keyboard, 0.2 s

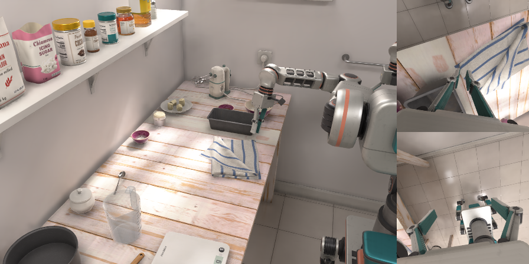R 823 725 1390, 0 100 0, 94 0 -34, 144. L 260 847 1410, -19 97 -17, -73 -26 -64, 18. Camera 1720, -1 52 85, 100 1 0

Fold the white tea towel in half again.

L> a7 r3 s3
